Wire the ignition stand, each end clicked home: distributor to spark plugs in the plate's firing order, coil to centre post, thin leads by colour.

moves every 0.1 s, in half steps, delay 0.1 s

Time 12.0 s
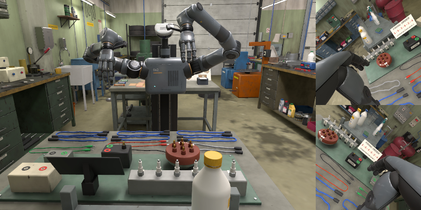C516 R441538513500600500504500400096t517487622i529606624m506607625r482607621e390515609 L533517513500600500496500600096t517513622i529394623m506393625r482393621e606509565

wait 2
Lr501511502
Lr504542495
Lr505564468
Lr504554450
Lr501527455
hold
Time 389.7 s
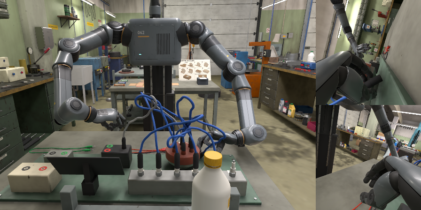C516 R452587472518585549590466527021t517528623i525566625m506566624r487540567e398505503 L547607445432561459573554458024t516473623i525433624m506433624r487459567e594533516

hold
hold
hold
hold
hold
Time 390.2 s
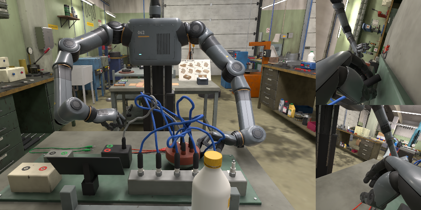C516 R452587472518585549590466527021t517528623i525566625m506566624r487540567e398505503 L546608445432561459573554458024t516473623i525433624m506433624r487459567e593534516

hold
hold
L496498503t500496500i500504500m500505500
L495496503
Li500504500m500505500
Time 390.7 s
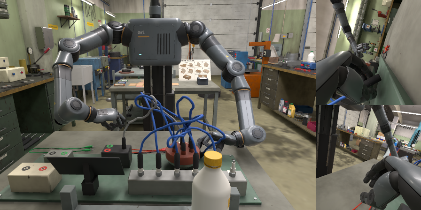C516 R452587472518585549590466527021t517528623i525566625m506566624r487540567e398505503 L546608445432561459573554458023t516473623i525434624m506434625r487459567e594534516

L498498502t500497500i500505500m500505500
Lt500497500m500505500
Lt500501500i500505500m500505500
Lt501494499i500503499m500503499
Lt502480493i499509496m500508495r500500497
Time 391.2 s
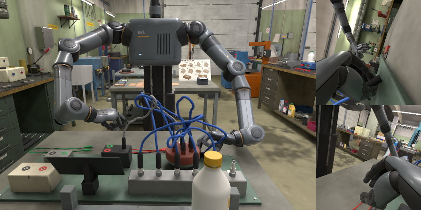C516 R452587472518585549590466527021t517528623i525566625m506566624r487540567e398505503 L546607446432561459573554458014t516470624i525439625m506440625r487459567e595533517

Lt504467486i499514494m500512492
L500498500t505466484i499516493m500514492r500500497
L500488500t505467485i499517493m500515492r500500497
L504478501r500500497
L525476511
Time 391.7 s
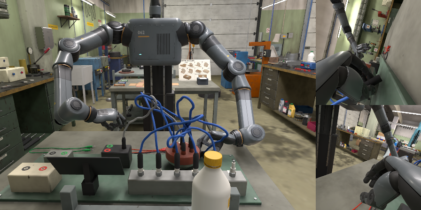C516 R452587472518585549590466527021t517528623i525566625m506566624r487540567e398505503 L546606446432561459573554458010t516467623i525440624m506441624r487459563e595533517

L543480520m500515493r500500497
L534488515
hold
L500500500r500499497
hold
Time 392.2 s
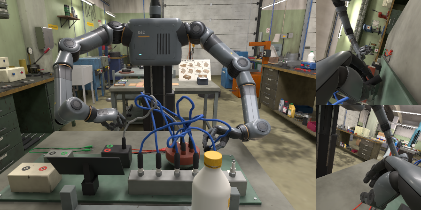C516 R452587472518585549590466527021t517528623i525566625m506566624r487540567e398505503 L552602449432561459573554458010t516467623i525440624m506441624r487459559e601529520

hold
hold
hold
L504480497496494499500
L507460492489488498500
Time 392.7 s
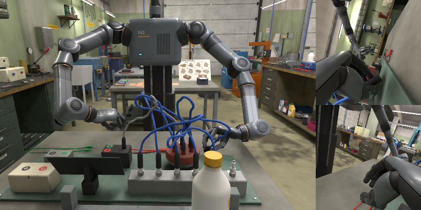C516 R452587472518585549590466527021t517528623i525566625m506566624r487540567e398505503 L552602448432561459573554458010t516467623i525440624m506441624r487458557e601529520

L516454488481482496500
L521458481476478495500e537470541
L531464471474474495500e528478535
L540468459472474494500
L544468448472476494500
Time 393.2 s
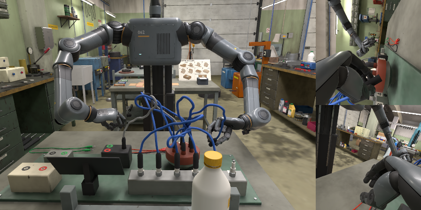C516 R452587472518585549590466527021t517528623i525566625m506566624r487540567e398505503 L557592443443555438582544463010t516467623i525440624m506441624r487458557e611522529

L543466440470476492500
L533464434469478490500
L520460430469482488500
L502454424470484486500
L483454420470486484500
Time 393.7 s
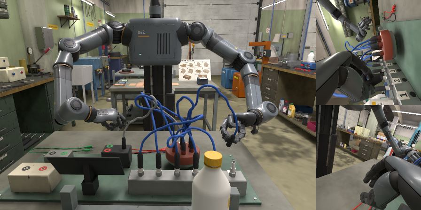C516 R452587472518585549590466527021t517528623i525566625m506566624r487540567e398505503 L567582426462538416592527471010t516467623i525440624m506441624r487458557e611523532

L469464412469490480500
L465484411471492479500
L470504427478494484500
L479518449488498490500
L490514473
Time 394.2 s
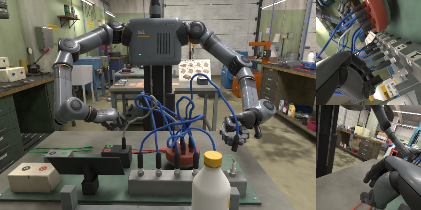C516 R452587472518585549590466527021t517528623i525566625m506566624r487540567e398505503 L561575403475520405597504475010t516467623i525440624m506441624r487458557e602528521

hold
L500500502500498500500
hold
L500498502500500500500
L500498500
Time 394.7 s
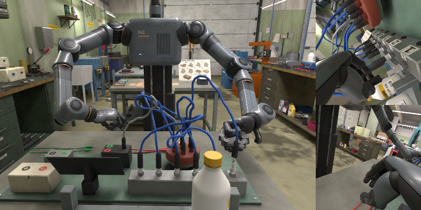C516 R452587472518585549590466527021t517528623i525566625m506566624r487540567e398505503 L560576400476518405597502476010t516467623i525440624m506441624r487458557e599530518

hold
L500500500
L500504500504500499500
L498506498507502496500
L499506496507502496500
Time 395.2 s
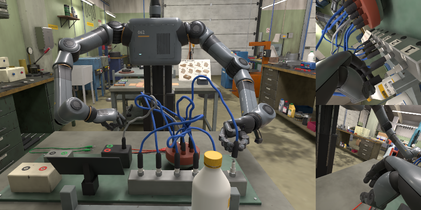C516 R452587472518585549590466527021t517528623i525566625m506566624r487540567e398505503 L560577400476519405597501475010t516467623i525440624m506441624r487458557e599530518

L501508496507502496500
L500510498
L498508498
L498516502
L500520502
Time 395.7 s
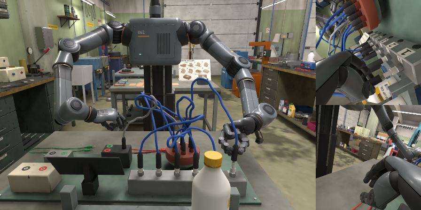C516 R452587472518585549590466527021t517528623i525566625m506566624r487540567e398505503 L560579399475524406597500474010t516467623i525440624m506441624r487458557e598529515

hold
L500504500
hold
hold
L500510500
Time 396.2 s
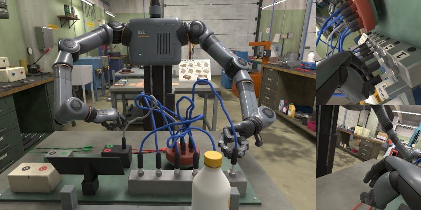C516 R452587472518585549590466527021t517528623i525566625m506566624r487540567e398505503 L560582399475524406597500474010t516467623i525440624m506441624r487458557e597530515

L502522502502500498500
L502528502
L504534501504498499500
L506534501504498499500
L507540503505500497500
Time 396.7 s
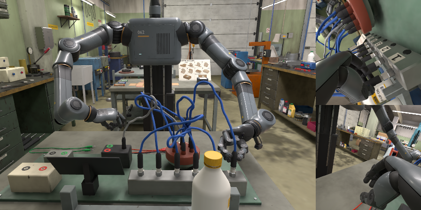C516 R452587472518585549590466527021t517528623i525566625m506566624r487540567e398505503 L560585399475524406597500474010t514467622i525440624m506441624r487458557e594531513

L507538503
L506530501
L507530503
hold
hold
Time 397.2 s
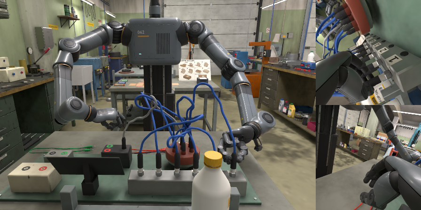C516 R452587472518585549590466527021t517528623i525566625m506566624r487540567e398505503 L560587399474524406596500474010t513467622i525440624m506440624r487458557e592532512

L504522501504498497500
L504514501502498498500
L502506500502500500500
L500498500500500500500
L500496500
